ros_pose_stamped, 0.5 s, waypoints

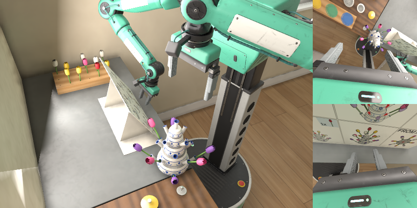R 267 -322 851, 17 -21 -96, -3 -98 20, 42. L 541 178 1419, 1 -1 -100, 0 -100 1, 110. Base. Camera 980 517 1862, -50 -52 -69, -73 68 2
right_pose: {position: {x: 0.2666, y: -0.3217, z: 0.8514}, orientation: {x: 0.991, y: -0.008, z: 0.088, w: 0.103}}
right_gripper: {position: 0.0419}
left_pose: {position: {x: 0.5413, y: 0.1784, z: 1.4191}, orientation: {x: 1.000, y: 0.000, z: 0.003, w: 0.003}}
left_gripper: {position: 0.1100}
base: {forward: 0.0000, left: 0.0000, turn_left: 0.000}

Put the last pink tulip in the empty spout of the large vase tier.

right_pose: {position: {x: 0.2368, y: -0.4820, z: 0.8933}, orientation: {x: 0.966, y: -0.203, z: 0.133, w: 0.094}}
left_pose: {position: {x: 0.5409, y: 0.1779, z: 1.4192}, orientation: {x: 1.000, y: 0.000, z: 0.003, w: 0.003}}
base: {forward: 0.0001, left: 0.0000, turn_left: 0.000}
